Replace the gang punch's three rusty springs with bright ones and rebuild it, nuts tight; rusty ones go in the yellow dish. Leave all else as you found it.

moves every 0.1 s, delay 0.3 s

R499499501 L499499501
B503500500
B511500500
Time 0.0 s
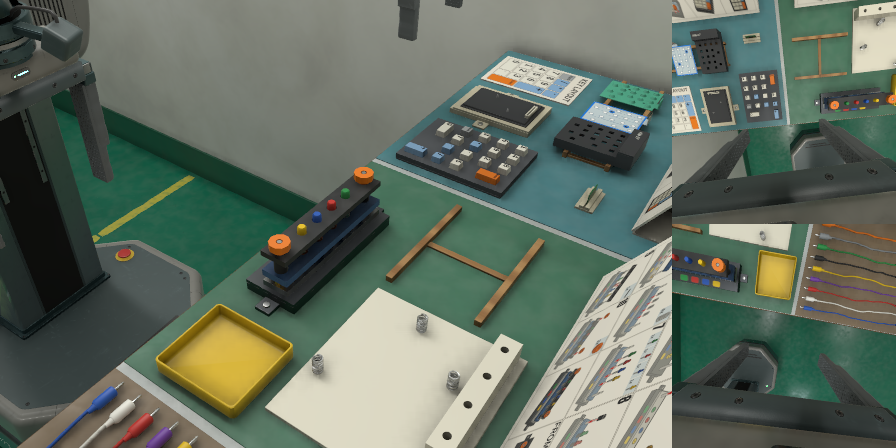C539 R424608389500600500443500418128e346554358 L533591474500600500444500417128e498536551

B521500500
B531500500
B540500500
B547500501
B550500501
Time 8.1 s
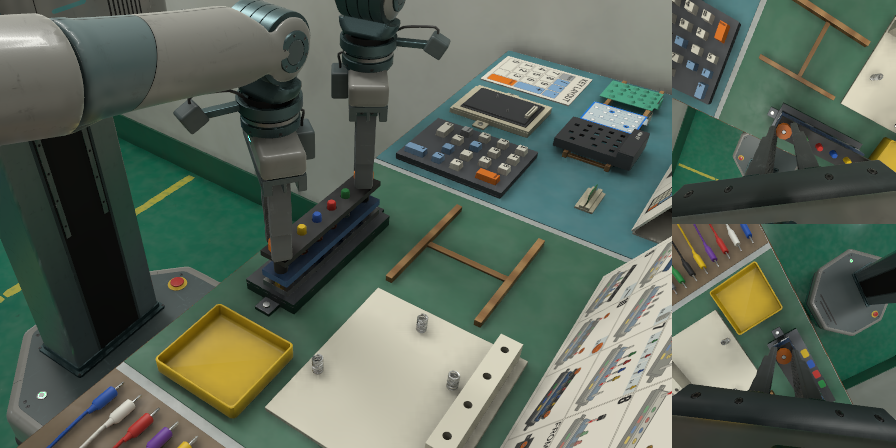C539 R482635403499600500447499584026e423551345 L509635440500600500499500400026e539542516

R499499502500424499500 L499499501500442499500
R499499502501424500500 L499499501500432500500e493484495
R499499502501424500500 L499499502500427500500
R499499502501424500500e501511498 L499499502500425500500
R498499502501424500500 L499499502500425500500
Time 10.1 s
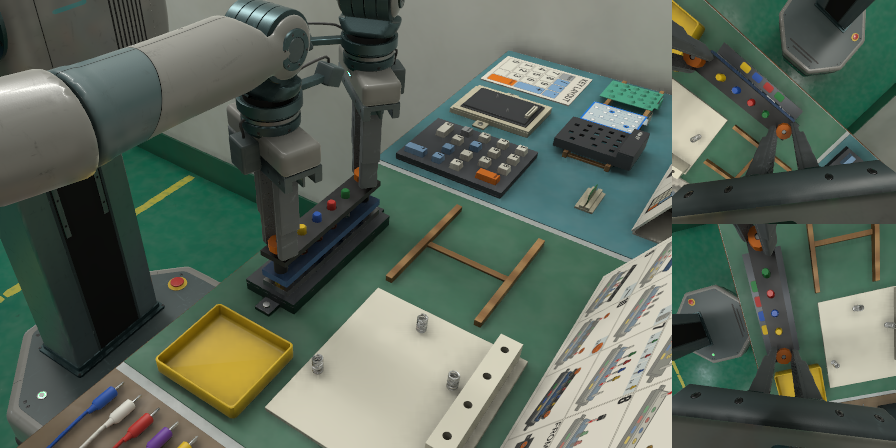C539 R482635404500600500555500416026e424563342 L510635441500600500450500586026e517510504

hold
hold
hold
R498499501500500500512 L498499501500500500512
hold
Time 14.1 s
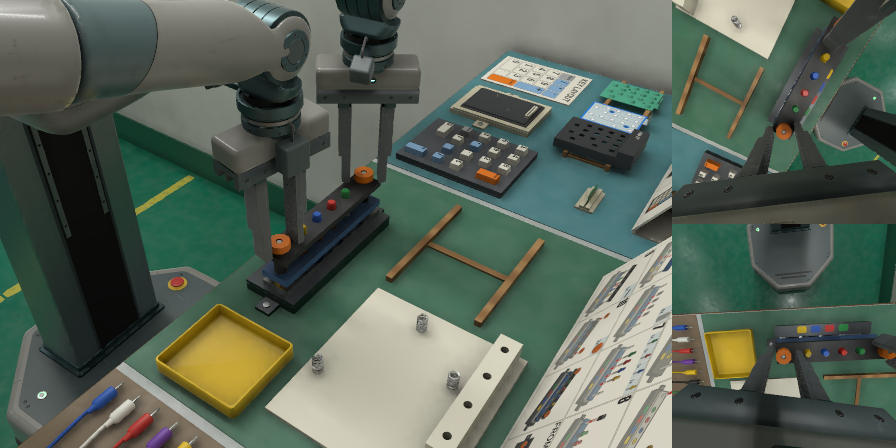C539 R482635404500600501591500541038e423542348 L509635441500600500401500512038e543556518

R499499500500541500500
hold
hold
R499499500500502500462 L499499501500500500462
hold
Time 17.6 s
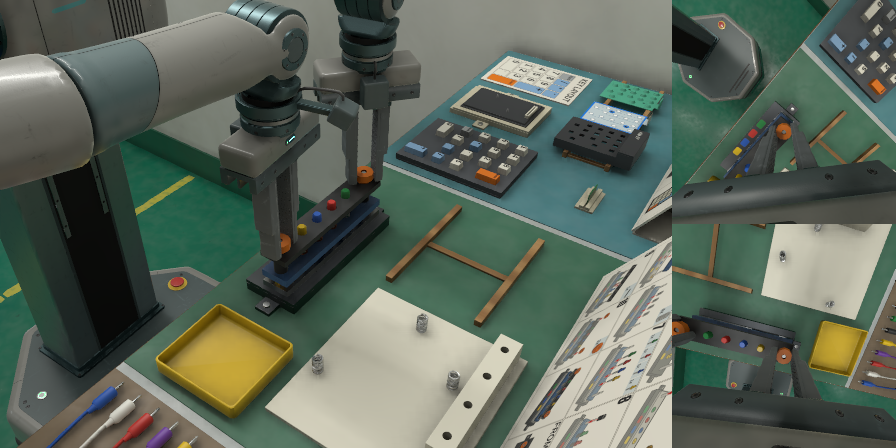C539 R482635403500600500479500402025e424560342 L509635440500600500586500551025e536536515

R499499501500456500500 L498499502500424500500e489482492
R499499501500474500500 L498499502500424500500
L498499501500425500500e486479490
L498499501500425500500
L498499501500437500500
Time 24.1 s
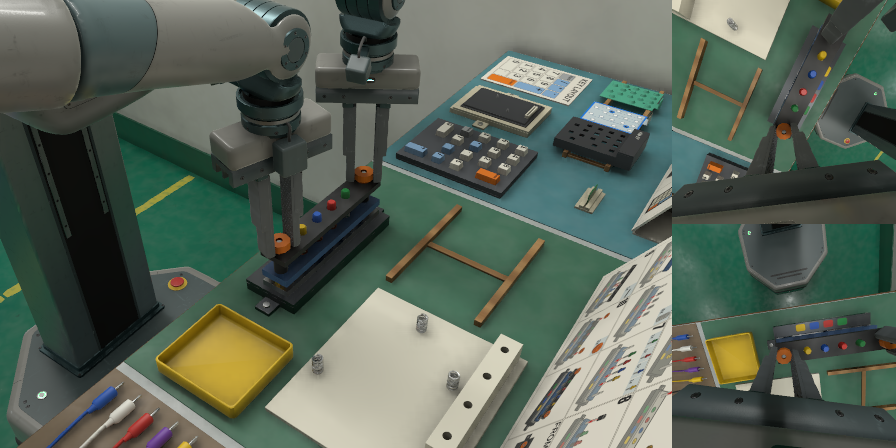C539 R482635404500600500566500575025e423544347 L509635441500600500400500492026e543555518

R499499501501425500500e500513496 L499499501500425500500
R499499501501425500500 L499499501500425500500
R499499501501425500500 L499499501500425500500e496488497
R499499502501424500500 L499499501500424500500
R499499502501424500500 L499499501500424500500
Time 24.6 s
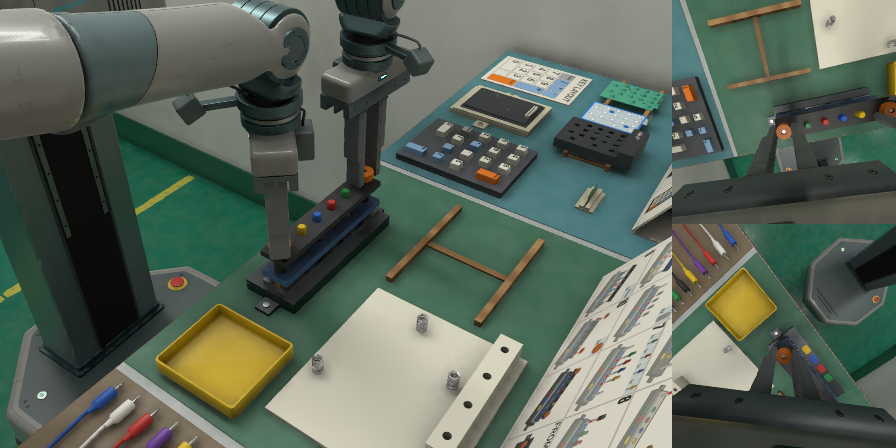C539 R482635403500600500459500591025e423549345 L509635441500600500462500408026e542551518

R499499502501424500500e501513497 L499499501500424500500e495487496
R499499502501425500500 L499499501500425500500
R499499502501425500500 L499499501500425500500
R499499502500425500500e501511498 L499499502501425500500e495487496
R499499502500425500500 L499499502501424500500
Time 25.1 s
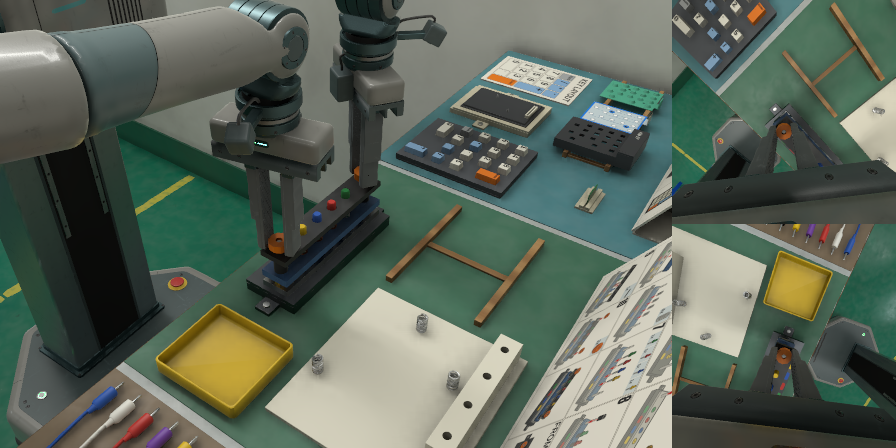C539 R482634403500600500402500521025e423554344 L509634440500600500552500415026e540545517

R499499502500424500500 L499499502501424500500
R498499502500424500500e502511499 L499499502500424500500e493484495
R498499502500424500500 L499499502500425500500
R498499502500425500500 L499499501500425500500
R498499502500425500500e502509499 L499499501500425500500e492484495
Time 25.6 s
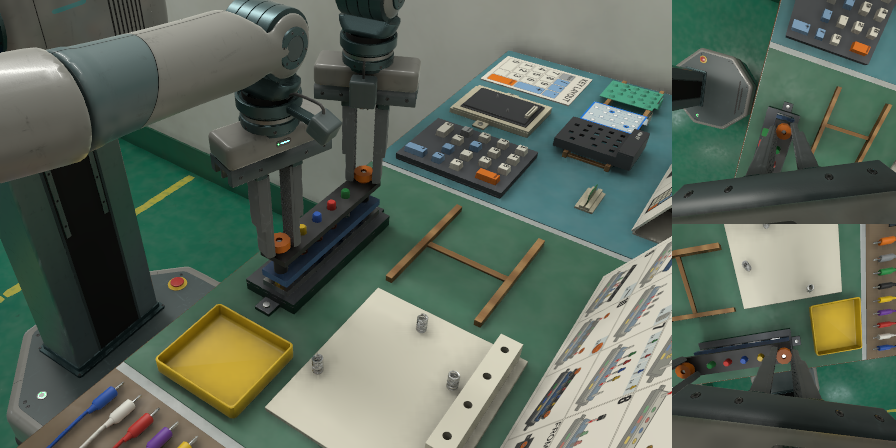C539 R482634403500600500441500419025e423558343 L509634440500600500599500513025e538540516

R498499502500426500500 L499499501500425500500
R498499501500435500500 L499499501500424500500
R498499501500447500500 L499499501500424500500e489481492
R498499501500465500500 L499499501501424500500
L498499501501425500500
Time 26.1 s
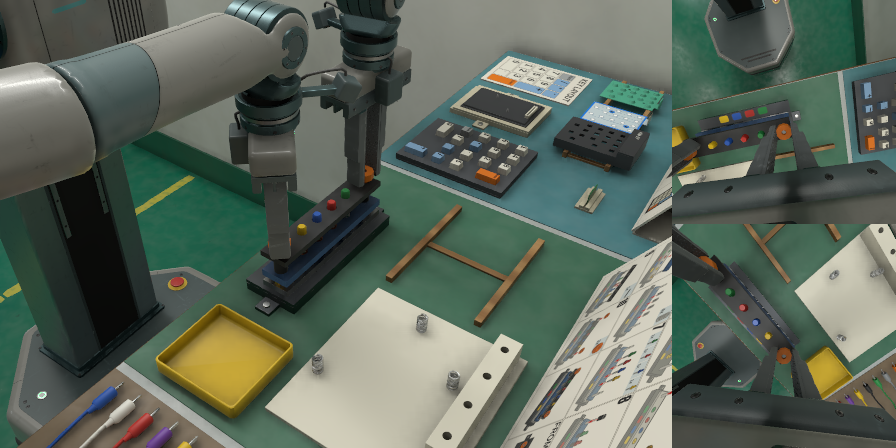C539 R482634404500600500528500404025e423562342 L509634440500600500549500587025e534532514

L498499501500425500500
L498499501500429500500e485479489
L499499501500448500500
L499499501501470500500
hold
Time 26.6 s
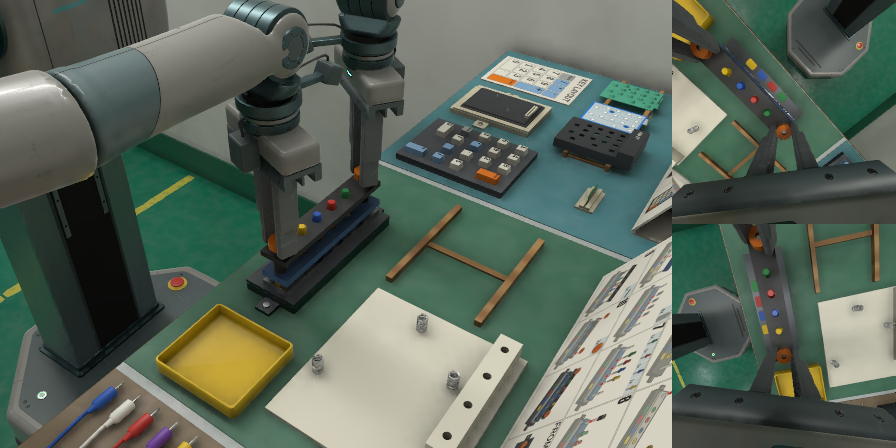C539 R482634404500600500556500417025e423563342 L509634440500600500442500582025e529524512

hold
hold
hold
R498499501500501501513 L498499501500500500513
hold
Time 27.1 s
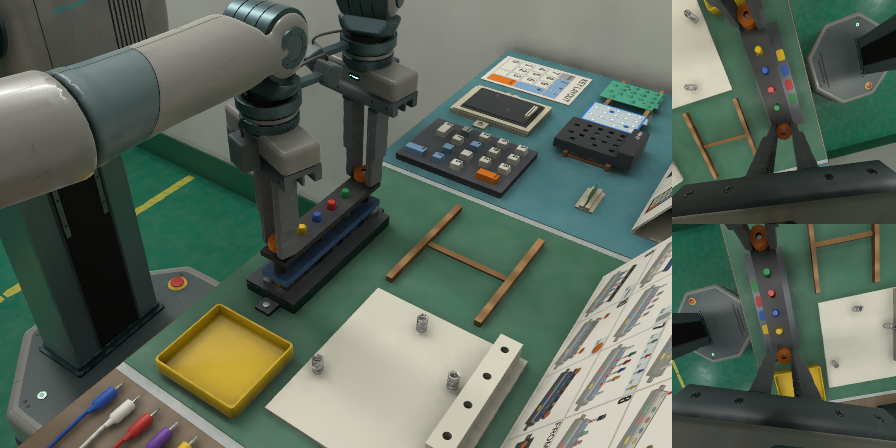C539 R482634404500600500556500417025e423563342 L509634440500600500429500570025e527521510

L499499501
hold
R500500501 L500499501500512500500
L499499501500534500500
L499499501500556500500
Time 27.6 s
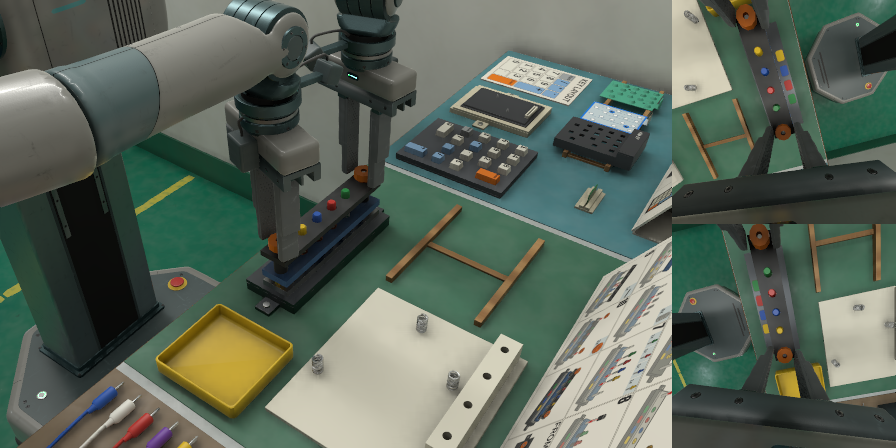C539 R481634404500600500555501417038e424563342 L509634441500600500429500571038e527521510

L499499501500569500500
R499499501500507500500 L500500501500573500500e515524506
R499499501500519500500 L500500500500575500500
R499499500500536500500e500495501 L500499500500575500500
R499499500500553500500 L499499500500575500500
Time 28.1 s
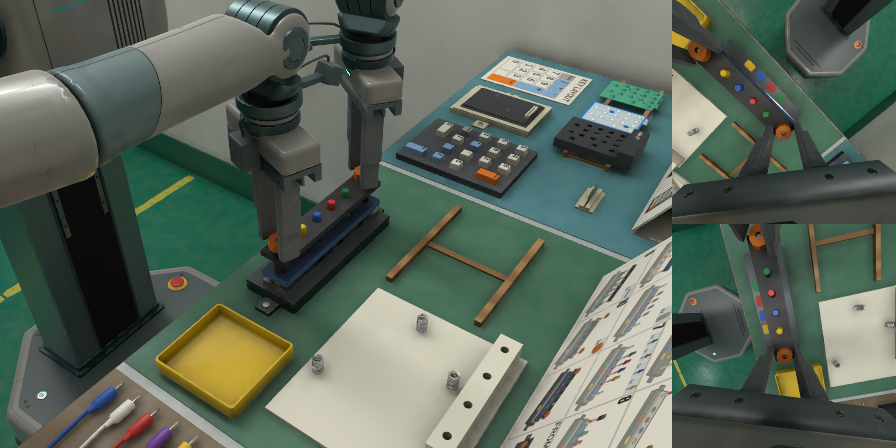C539 R482634404500600501554501416038e424563342 L509634441500600500490500599038e532528513

R500499500500565500500 L499499501499575500500e510520505
R500498501499572500500 L499499501499575500500
R499499501499575500500e501491502 L499499501499575500500
R499499501500575500500 L499500501500576500500
R499499501500575500500 L499499501500576500500
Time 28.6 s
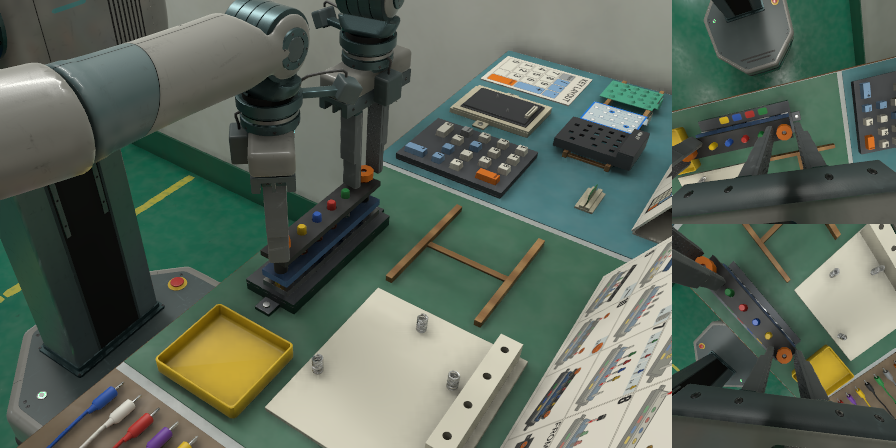C539 R482634404500600501488500401038e424560342 L509634441500600500580500559038e536535515

R499499500500575500500e499491502 L500500500500575500500e507517502
R499499500500576500500 L500499501500575500500
R499499501500576500500 L499499500500575500500
R499499501500576500500e500491502 L499499501500575500500e505515501
R499499501500575500500 L499500500500575500500
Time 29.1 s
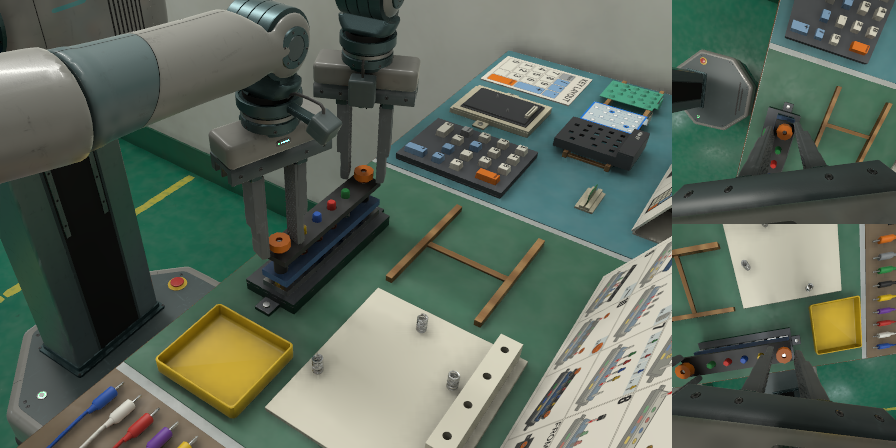C539 R482634404500600500408500461038e424556343 L509634441500600500592500460038e539542516

R500499500500575500500 L499499501500575500500
R499499500500575500500e500490503 L499499501500576500500e504514501
R499499500500575500500 L499499501500576500500
R499499501500575500500 L500499500500576500500
R499499501500575500500e501488504 L499500500500575500500e503513500
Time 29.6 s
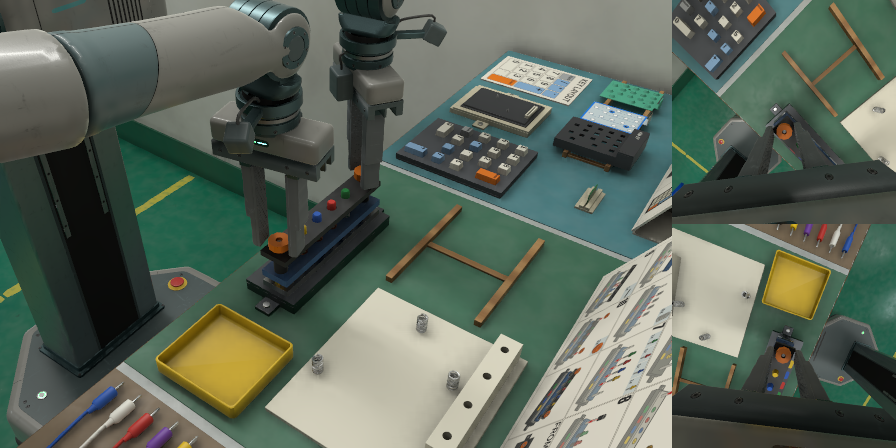C539 R482634404499600500420499560038e423553344 L509634441500600500512500401038e541548517

R500499501499576500500 L499500500500575500500
R500499500499576500500 L499499501500575500500
R499499501499576500500e501488505 L499499501500575500500e503512500
R499499500500575500500 L500499501500570500500
R499499501500575500500 L499499500500560500500
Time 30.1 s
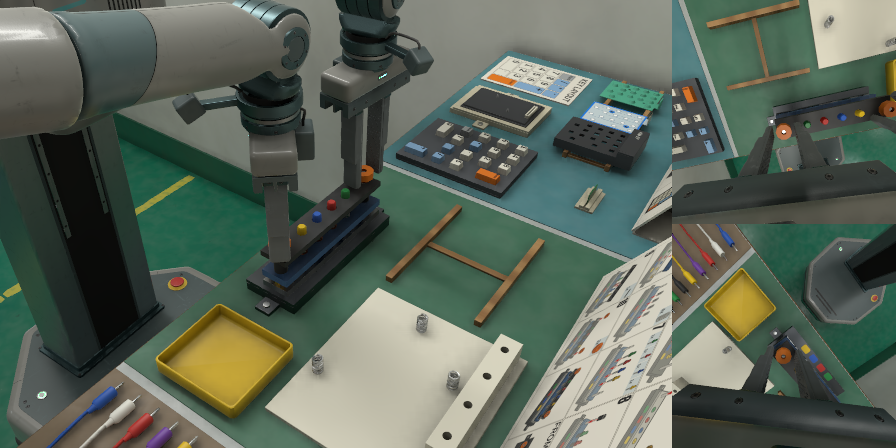C539 R482634404499600500522500598038e423548346 L509634441500600500414500448038e542553518

R499499500500575500500e501486506 L499500501500544500500
R499499501500575500500 L499499500500526500500
R499499500499575500500
R499499501499576500500
R499499500500563500500e502488507
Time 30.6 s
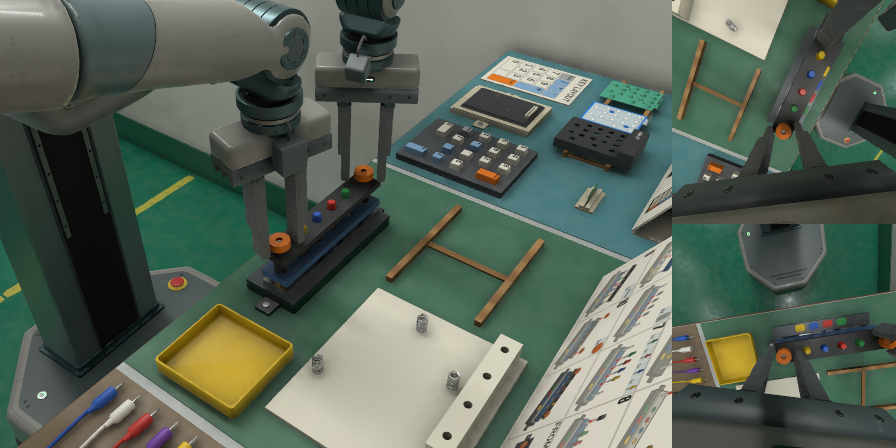C539 R482634404500600501591500541038e423542348 L509634441499600500401499512038e543556518

R499499501500541500500
hold
hold
R499499500500502500462 L499500501500500500462
hold
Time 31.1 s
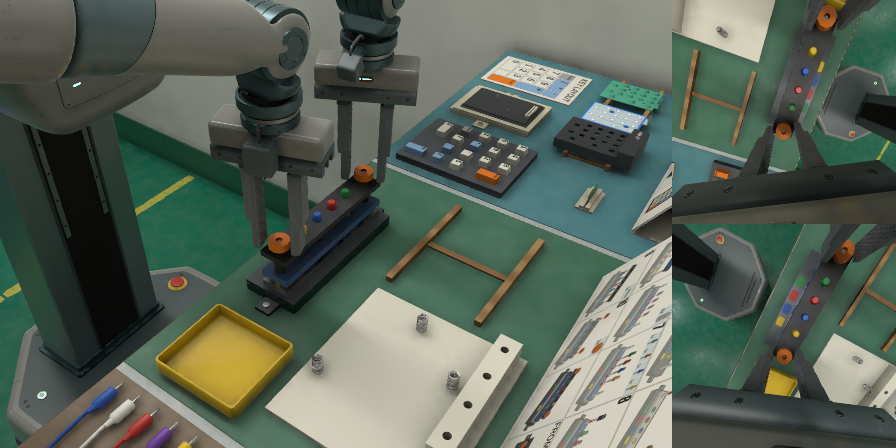C539 R482634404500600500594500466038e423537350 L509634441500600500401500515038e543556518

hold
hold
R498499501500487500500
R498499501500465500500
R498499501500444500500
R498499501500431500500e501516494
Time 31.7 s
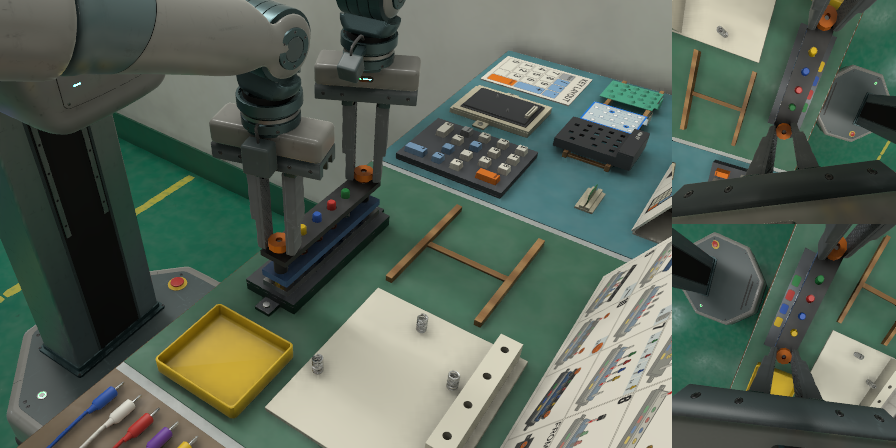C539 R482634404500600500594500465026e423537350 L509634441500600500401500515026e543556518

R499499500500426500500 L499499501500493500500
R499499501500425500500 L499499501500481500500e499496499
R499499501500424500500 L499499501500463500500
R499499501500425500500 L499499501500446499500
R499499501500424500500e500515495 L499499501500434499500e498491498
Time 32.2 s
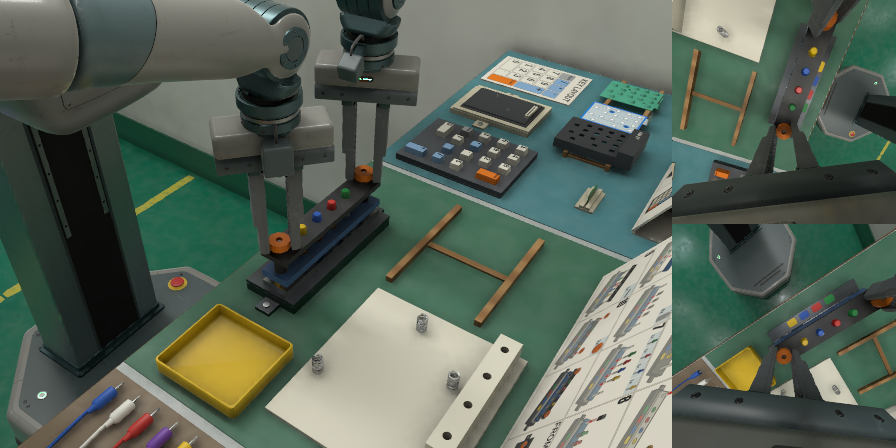C539 R482634404500600500591500542026e423543347 L509634441500600500401500512026e543556518

R499499501500425500500 L499499501500428499500
R499499501500424500500 L499499501500426499500e497489498
R499499501500425500500 L499499501500425500500
R499499501500424500500e501513496 L499499501500425500500e496487497
R499499502500425500500 L499499501500424500500
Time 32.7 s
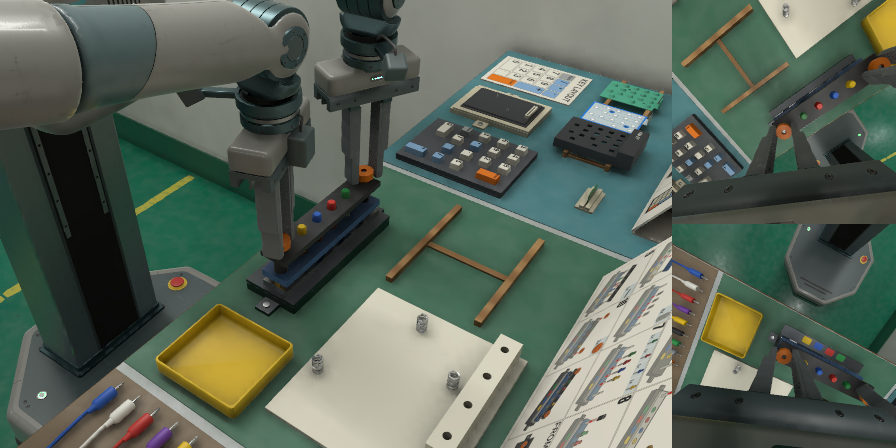C539 R482634404500600500510500600026e423548345 L509634441500600500421500439026e542553518

R499499502500424500500 L499499501501424500500
R499499502500425500500e501512498 L499499501501424500500e497488497
R499499502500424500500 L499499501500425500500
R499499502500425500500 L499499501501425500500
R499499502500424500500e502511498 L499499502501425500500e495487496
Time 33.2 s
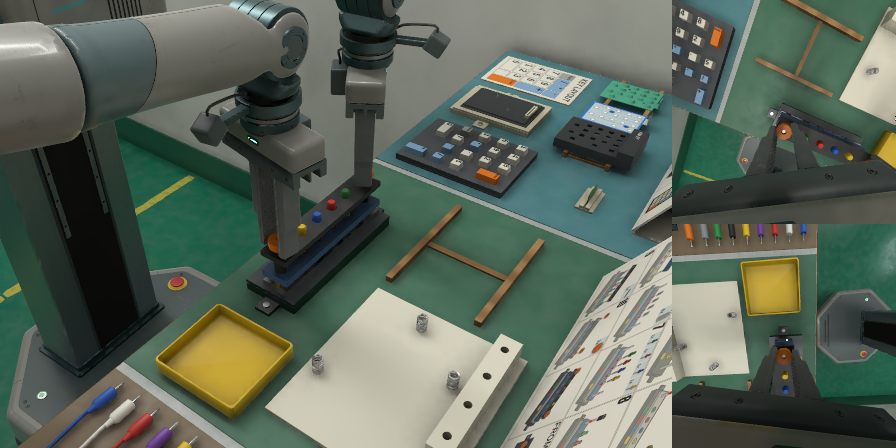C539 R482634403500600500419500559026e423553344 L509634440500600500513500401026e541547517

R499499502500425500500 L499499502501424500500
R499499502500424500500 L499499502501424500500
R498499502500425500500e501510499 L499499502501424500500e494485495
R498499502500424500500 L499499502500425500500
R498499502500424500500 L499499502500425500500e492483494
